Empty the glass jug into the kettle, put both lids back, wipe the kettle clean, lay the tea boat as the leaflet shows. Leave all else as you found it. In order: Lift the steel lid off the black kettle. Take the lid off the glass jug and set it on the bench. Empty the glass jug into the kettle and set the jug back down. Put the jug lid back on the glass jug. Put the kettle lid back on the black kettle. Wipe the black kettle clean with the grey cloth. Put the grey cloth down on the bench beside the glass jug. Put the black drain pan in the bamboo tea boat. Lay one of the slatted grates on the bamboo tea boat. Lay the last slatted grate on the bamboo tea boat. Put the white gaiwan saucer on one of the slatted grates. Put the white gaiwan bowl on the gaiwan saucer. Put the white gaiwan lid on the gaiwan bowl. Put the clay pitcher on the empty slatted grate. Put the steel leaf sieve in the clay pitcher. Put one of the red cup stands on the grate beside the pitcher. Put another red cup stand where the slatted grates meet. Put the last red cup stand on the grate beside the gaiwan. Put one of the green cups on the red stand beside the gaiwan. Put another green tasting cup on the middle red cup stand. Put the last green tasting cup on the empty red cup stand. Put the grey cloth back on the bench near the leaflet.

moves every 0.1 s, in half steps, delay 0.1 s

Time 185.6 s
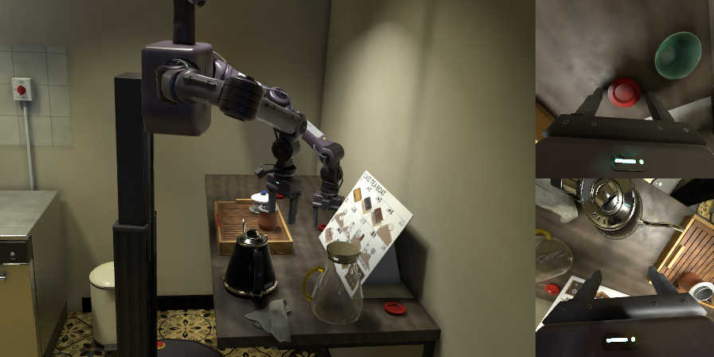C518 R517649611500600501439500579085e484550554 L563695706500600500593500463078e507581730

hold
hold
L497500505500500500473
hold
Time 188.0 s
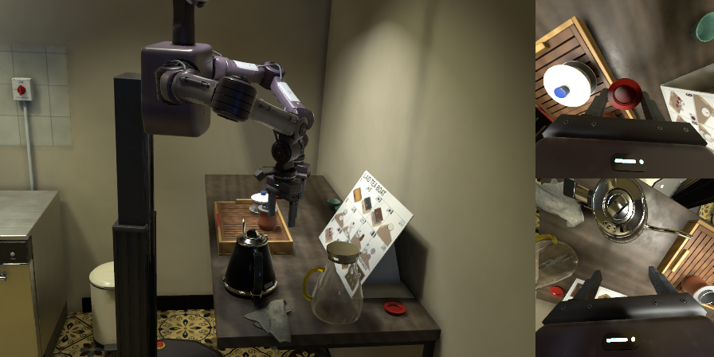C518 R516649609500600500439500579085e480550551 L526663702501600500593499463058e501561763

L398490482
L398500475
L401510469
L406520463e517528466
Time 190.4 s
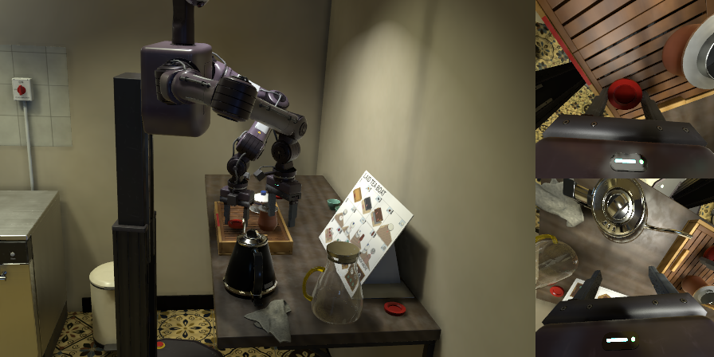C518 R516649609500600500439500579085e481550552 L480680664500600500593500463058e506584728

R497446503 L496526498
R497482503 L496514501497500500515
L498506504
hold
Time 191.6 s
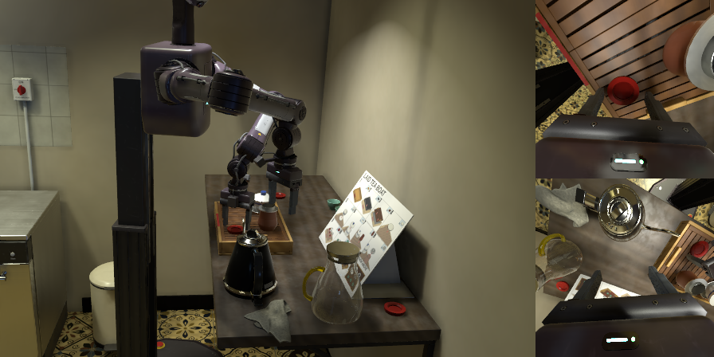C518 R516639609500600500439500579085e479547550 L481679664500600499593500463073e505585728

L572446501e522440505
Re505492503 L585452501e524428501
L571442499e518434503
L536428500e516428500
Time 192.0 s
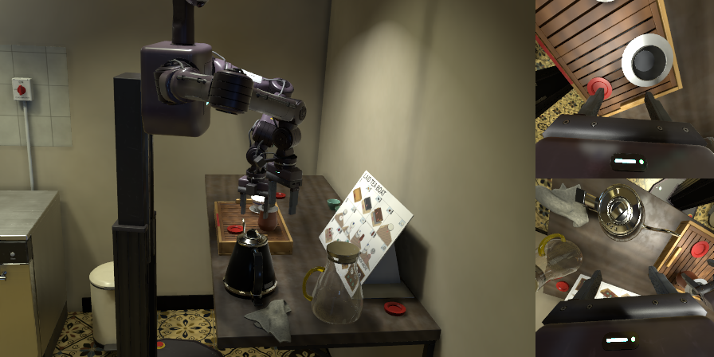C518 R516640609500600500439500579085e479546551 L497667663500600500593500463073e510572730

L477430503e512430490
L424442504e507442474
L400456503e507446464
L406466504e503464462
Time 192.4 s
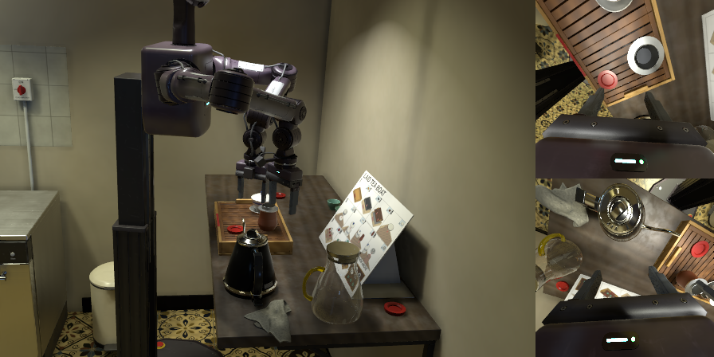C518 R516639609500600500439500579085e479546550 L490654663500600499593499463073e512558728

L441482504e501484476
L480494503e499496493
Le500500503
hold
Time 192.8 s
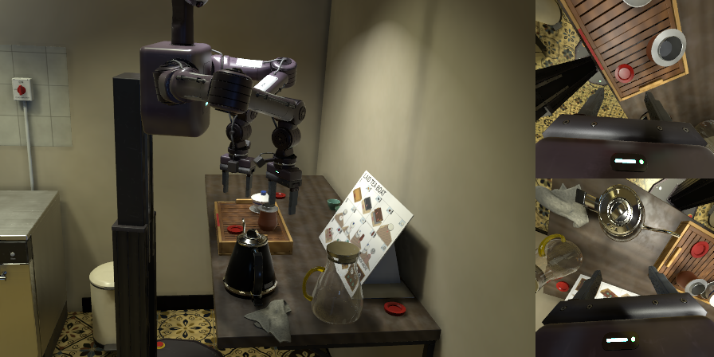C518 R516640608500600500439500579085e479546551 L479650664500600499593499463073e513553722

hold
hold
R494496502 L494500499
L493500501
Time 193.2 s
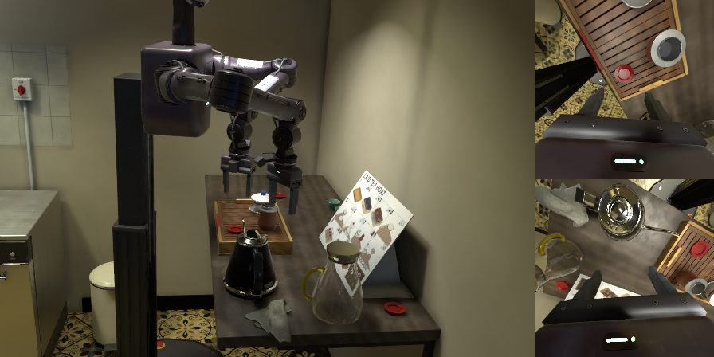C518 R516639609500600500439500579085e479546551 L479650664500600499593500463073e513553723

R497498503
hold
hold
B501498501
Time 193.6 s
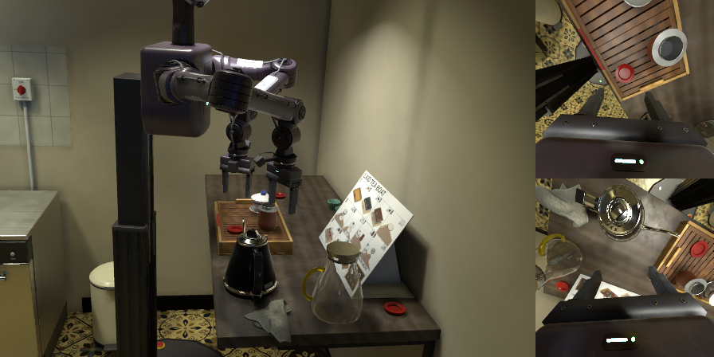C518 R516639609500600500439500579085e479546551 L479650664500600499593500463073e513553722

B504491503
B508482506
B512473510
B516465513
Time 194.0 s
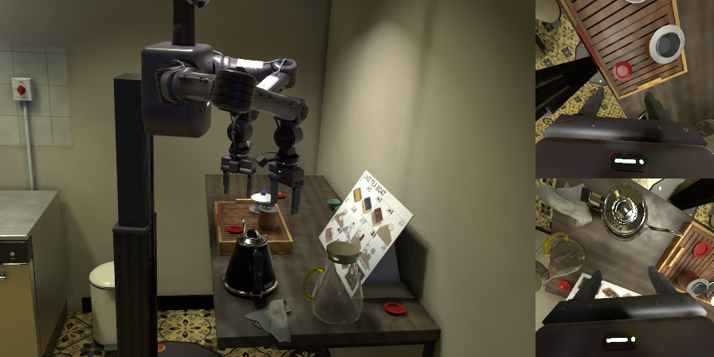C518 R518639606500600500438500578085e481546547 L481650660500600499593499464073e514553719

B519458516
R499500496500500500500 B521453518
B523450519
B524448520
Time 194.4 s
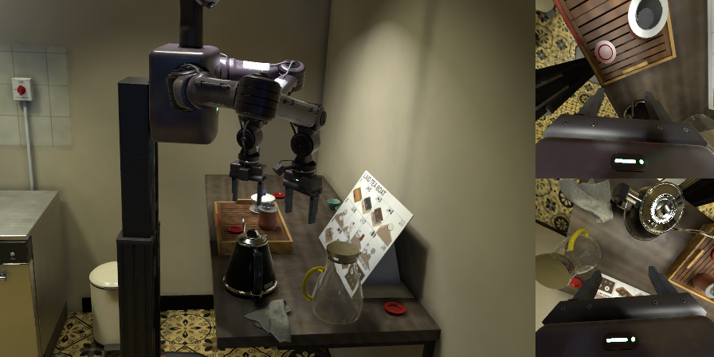C518 R530639591500600500434500575085e495546533 L490650643500600499595500469073e519553706

B525447521
B524448520
B523451519
B520455517
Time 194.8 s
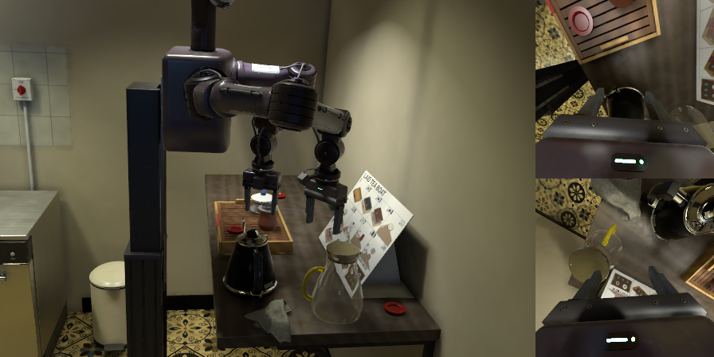C518 R545639574500600500429500571085e514546514 L502650624500600500597500475073e527553689

B518461515
B514468512
B511477509
L497498505 B506486506
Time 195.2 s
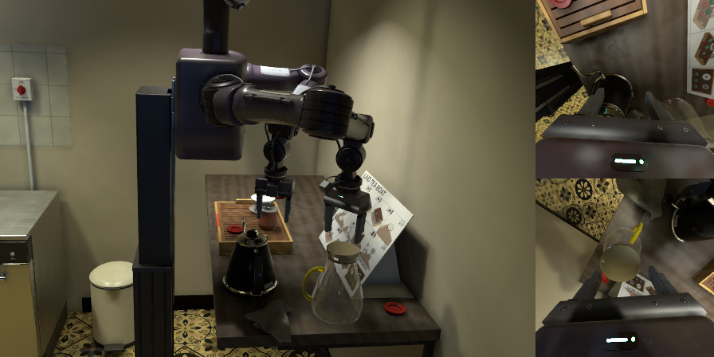C518 R557639563500600500426500568085e529545501 L511650611500600500598500479073e534553676

B502494502
hold
hold
hold
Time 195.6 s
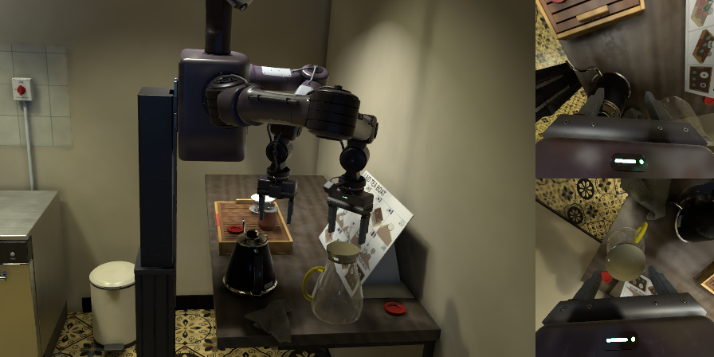C518 R558639562500600500426500567085e532545498 L512650610500600499598500479073e535553674

hold
hold
hold
hold
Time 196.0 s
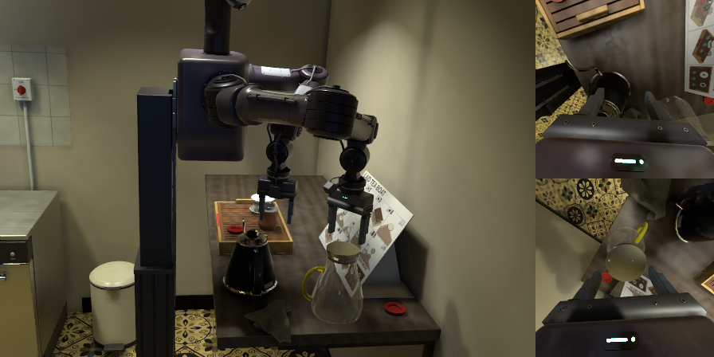C518 R558639562500600500426500567085e531546498 L512650609500600500598500480073e535553673

hold
R509464505500492500495e502478506
R529438507500482500500e506462513
R557466513500464500500
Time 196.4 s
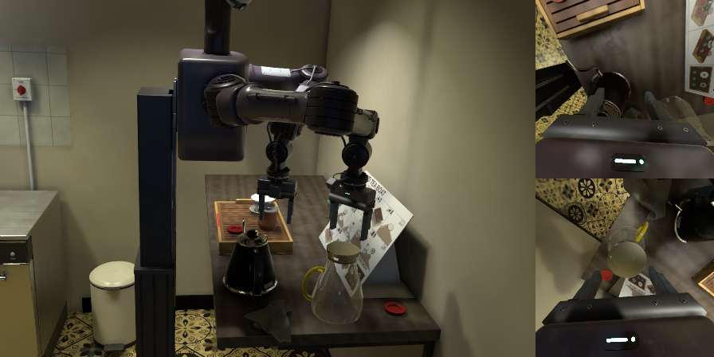C518 R560634562500600500423500564085e531544498 L512650610500600499598500479073e535553673

R580514520500448500500
R589550521500446500500
R585570519499450498500
R572584516499456498500
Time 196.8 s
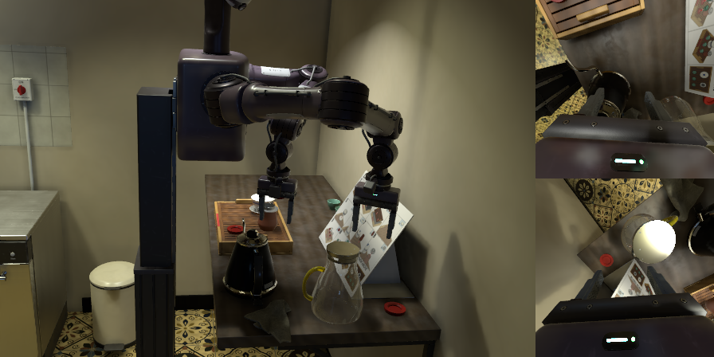C518 R578639566499600500405499532080e538542507 L512650610500600500598500480073e535553673

R561592515500460497500e538536567
R554598513500464497500
R550600511500466497500
R544602511500470497500
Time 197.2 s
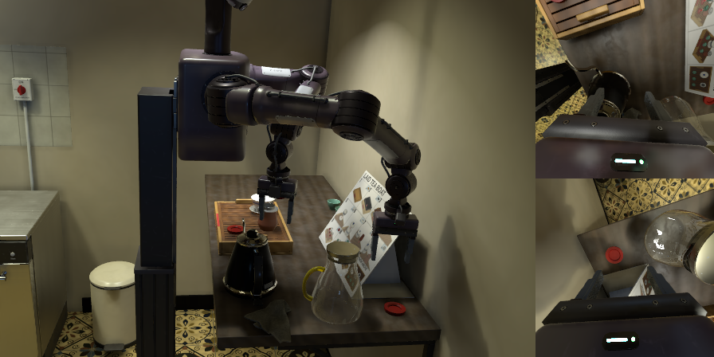C518 R592660569499600500400499502080e547550521 L512650610500600499598500479073e535553673

R539602510500474497500
R523594507500484497500
R507576502
R498542501
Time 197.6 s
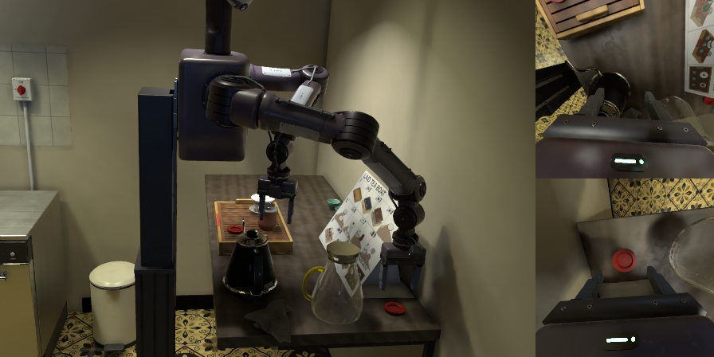C518 R599681570500600500401500486080e550564535 L512650610500600499598500480073e535553673

R496512501500500500500
hold
hold
R497530500500500497500
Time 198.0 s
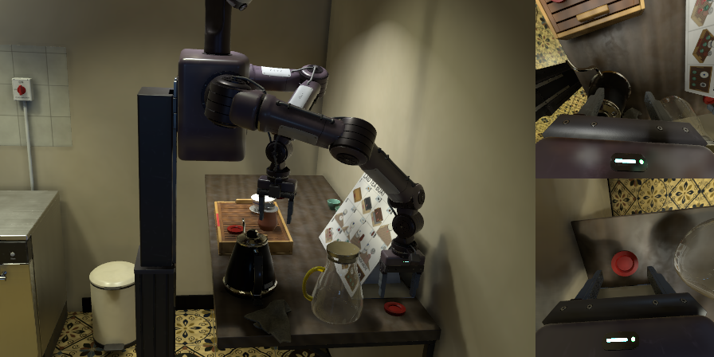C518 R599685570500600500401500486080e550568538 L512650610500600499598500479073e535553673

R497560500e488558527
R494556499
R496534501500502500472
R497514503
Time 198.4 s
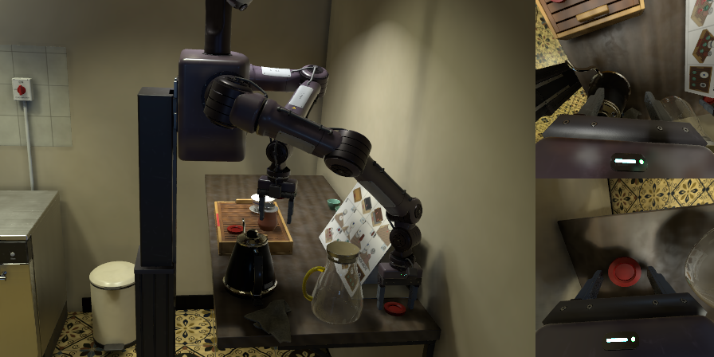C518 R599695570500600500401500486080e548576541 L512650610500600499598500480073e535553673

R496504501
hold
hold
hold
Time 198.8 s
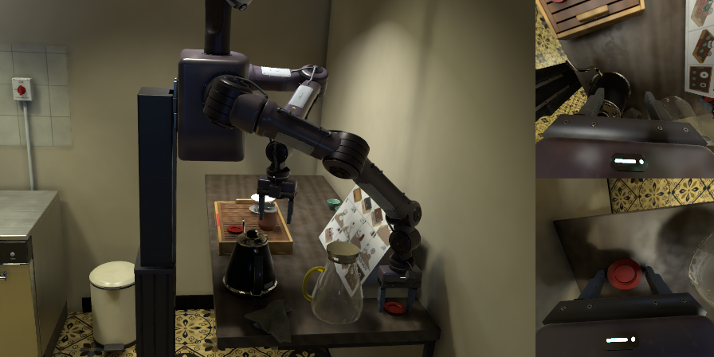C518 R599697570500600500401500487066e548578543 L512650610500600499598500479073e535553673

hold
hold
hold
R497492500499500498490
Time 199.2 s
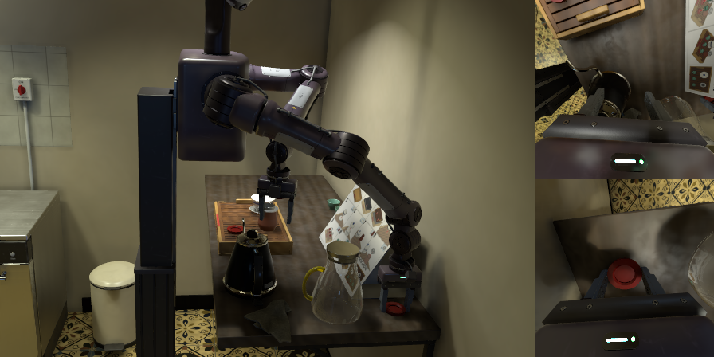C518 R599697570500600500401500487059e548578543 L512650610500600499598500479073e535553673

R494480499
R482446497500500500500
R465412492
R454396491
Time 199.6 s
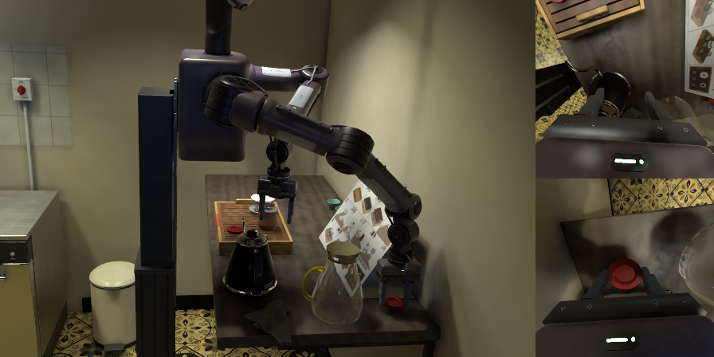C518 R597689569501600500401501487059e549574538 L512650610500600499598500479073e535553673

R447394494
R448394503e490436449
R455394511e492440465
R465392520e491446479
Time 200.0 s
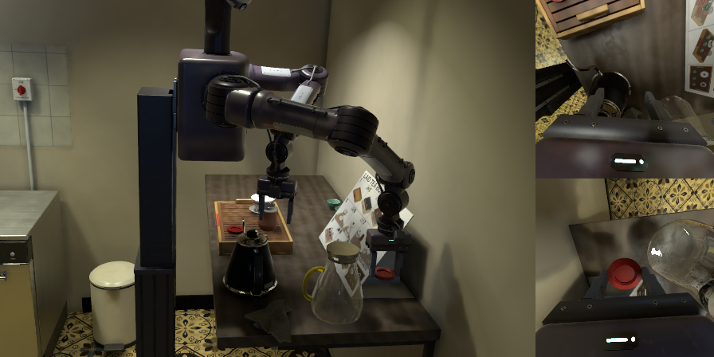C518 R587666569501600500401501487059e546558521 L512650609500600500598500479073e535553673

R473392530e495454491
R480392539e502454509
R486396547e505440522
R495396555e508426542
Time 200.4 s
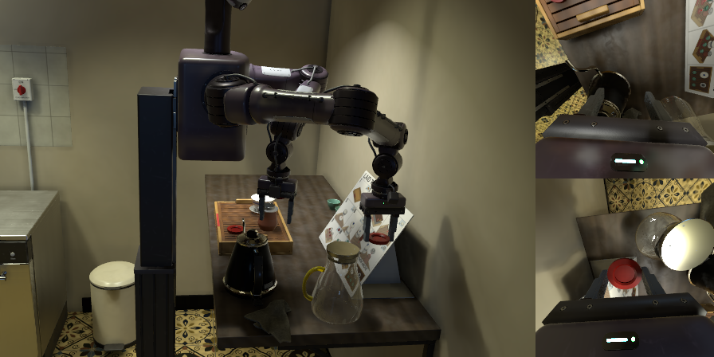C518 R582642576501600500401501487059e545547517 L512650610500600500598500480073e535553673

R498408555e506428549
R499442537e503456536
hold
R498498501 L499498498
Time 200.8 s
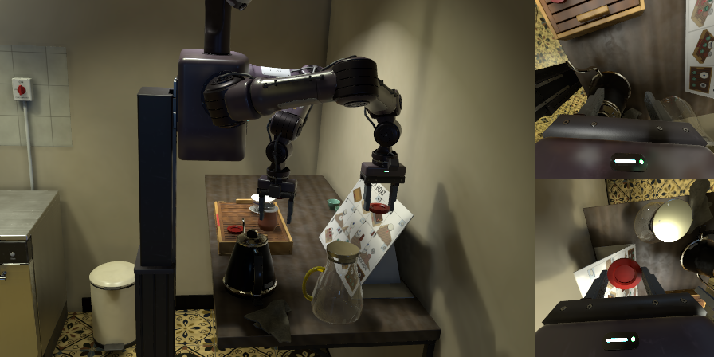C518 R582627585500600500401500486059e546533525 L512650610500600499598500480073e535553673

hold
hold
hold
R498498504
